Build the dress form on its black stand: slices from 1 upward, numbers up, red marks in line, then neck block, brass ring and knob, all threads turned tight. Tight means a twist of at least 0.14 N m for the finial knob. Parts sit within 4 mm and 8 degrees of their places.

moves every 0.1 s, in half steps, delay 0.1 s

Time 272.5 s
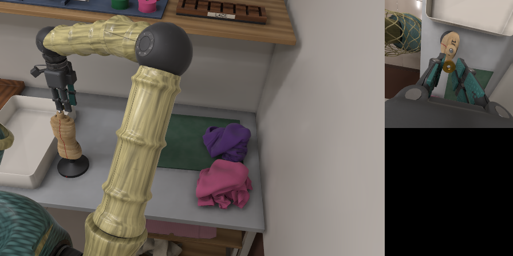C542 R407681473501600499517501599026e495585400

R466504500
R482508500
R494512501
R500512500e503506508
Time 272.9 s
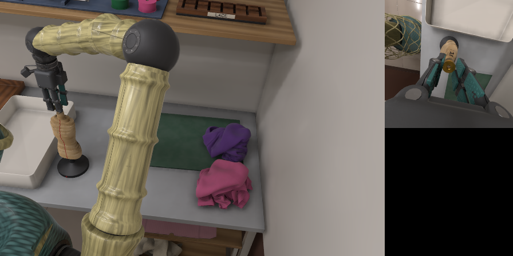C542 R400683473501600499517501598026e489585402

R500512500e505506507
R500512500e502504504
R500510500
R500508500
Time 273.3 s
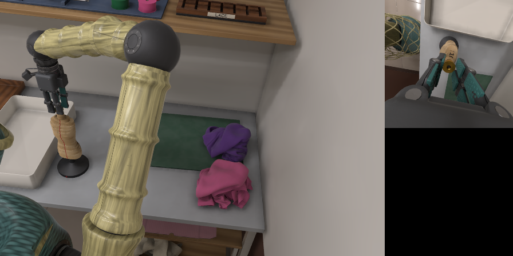C542 R401686473501600499517500598026e489586404

hold
hold
R498500498
hold
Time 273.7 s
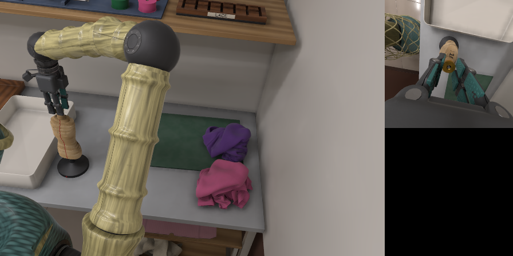C542 R401687473501600499517500598026e489586404

hold
R500504500
R500508500
R498510500
R498508500
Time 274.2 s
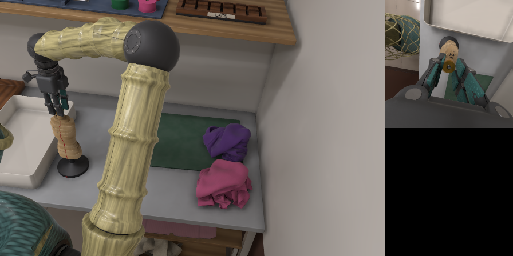C542 R401687473501600499517500598026e489586404

hold
hold
R500504500500500500512
hold
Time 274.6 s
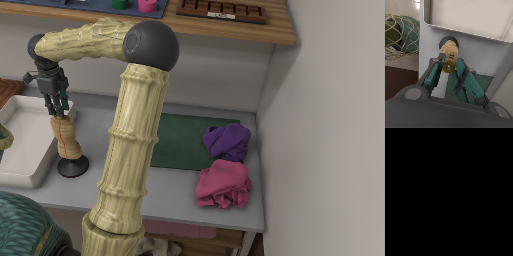C542 R401688473501600500517500598026e488586404

hold
hold
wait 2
R502498498
R508496497
